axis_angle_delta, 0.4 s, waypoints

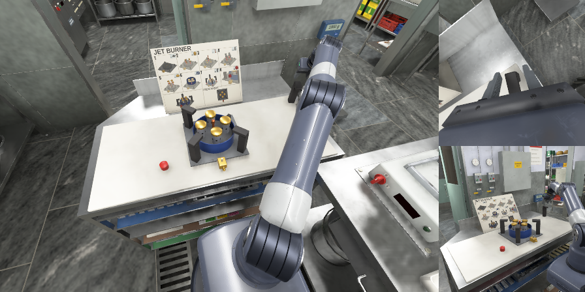R 700 -448 161, 54 -16 -83, -30 -95 -1, 48. Base. Head -14 52. Camera 15 133 648, 60 -15 -79, -24 -97 0

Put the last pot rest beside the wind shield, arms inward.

position: 0.1 0.0 -0.4; rotation: -0.29 -0.72 -0.63 0.2
base: 0.0 0.0 0.0
